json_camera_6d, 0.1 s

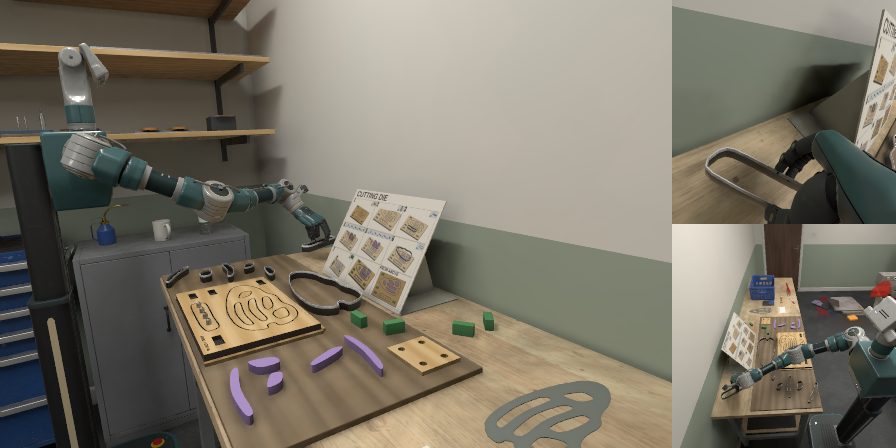R -61 59 1518, 18 91 37, 84 5 -53, 34, tips 15 22 124, 24 70 125, 6 70 125, -10 42 56, -22 42 51. Base. Camera 416, -5 -98 -19
{"arm": {"position": [-0.061, 0.059, 1.518], "rotation": [0.506, -0.408, 0.760, 0.844, 0.053, -0.533], "gripper": 0.034, "thumb": [0.015, 0.022, 0.124], "index": [0.024, 0.070, 0.125], "middle": [0.006, 0.070, 0.125], "ring": [-0.010, 0.042, 0.056], "little": [-0.022, 0.042, 0.051]}, "base": [0.000, 0.000, 0.000]}

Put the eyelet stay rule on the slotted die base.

{"arm": {"position": [-0.064, 0.004, 1.507], "rotation": [0.506, -0.407, 0.761, 0.845, 0.055, -0.533], "gripper": 0.019, "thumb": [0.017, 0.045, 0.118], "index": [0.023, 0.059, 0.123], "middle": [0.006, 0.059, 0.122], "ring": [-0.011, 0.043, 0.056], "little": [-0.021, 0.041, 0.052]}, "base": [0.000, 0.000, 0.000]}
